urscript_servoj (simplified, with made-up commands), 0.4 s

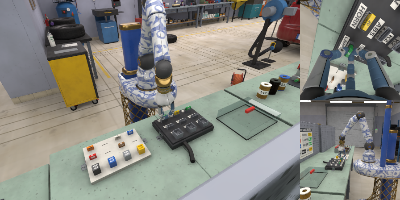R joints 3 13 -12 132 7 35 -20, 381 -76 926, 2 2 -100, 100 -1 2, 2, tips 0 -12 145, 6 6 144, -4 6 145. Torso joints 542. Base. Camera 916 -417 1450, -74 37 -56, 47 88 -4
servoj([0.0481, 0.2343, -0.2176, 2.3020, 0.1247, 0.6040, -0.3530])
rq_move(251)
set_thumb([0.000, -0.012, 0.145])
set_index([0.006, 0.006, 0.144])
set_middle([-0.004, 0.006, 0.145])
set_torso([0.542])
set_base([0.000, 0.000, 0.0000])

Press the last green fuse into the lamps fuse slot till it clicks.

servoj([0.0558, 0.2755, -0.2083, 2.3071, 0.1450, 0.5613, -0.3688])
rq_move(187)
set_thumb([0.000, 0.018, 0.124])
set_index([-0.026, -0.015, 0.112])
set_middle([0.028, -0.016, 0.111])
set_torso([0.541])
